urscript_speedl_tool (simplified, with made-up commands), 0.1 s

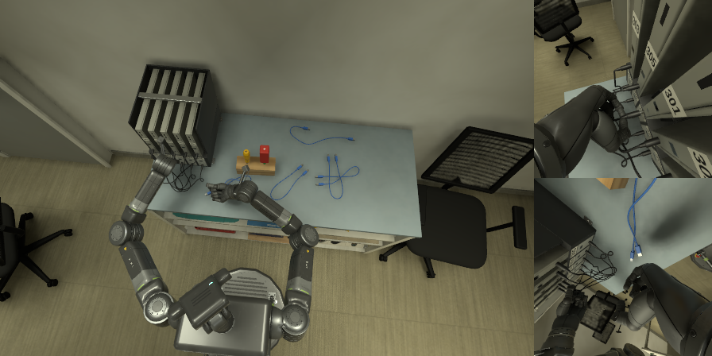R -262 1195 413, -99 -1 16, 1 100 9, 12, tips 18 28 106, 18 66 107, 6 43 74, -10 40 66, -21 39 59. L -423 1222 543, 36 83 42, 92 -38 -3, 0, tips 18 -37 105, 20 -51 107, 6 -45 62, -10 -42 56, -22 -42 51. Base. Camera 1354, 1 93 36, 100 -1 0

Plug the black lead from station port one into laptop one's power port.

right: speedl(in_tool([0.000, 0.000, 0.000, 0.00, 0.00, 0.00]), a=5)
right: rq_move(224)
right: set_thumb([0.000, 0.000, 0.000])
right: set_index([0.000, 0.000, 0.000])
right: set_middle([0.000, 0.000, 0.000])
right: set_ring([0.000, 0.000, 0.000])
right: set_little([0.000, 0.000, 0.000])
left: speedl(in_tool([0.018, 0.000, 0.006, 0.00, 0.00, 0.00]), a=5)
left: rq_move(255)
left: set_thumb([0.000, 0.000, 0.000])
left: set_index([0.000, 0.000, 0.000])
left: set_middle([0.000, 0.000, 0.000])
left: set_ring([0.000, 0.000, 0.000])
left: set_little([0.000, 0.000, 0.000])
set_base([0.000, 0.000, 0.00])
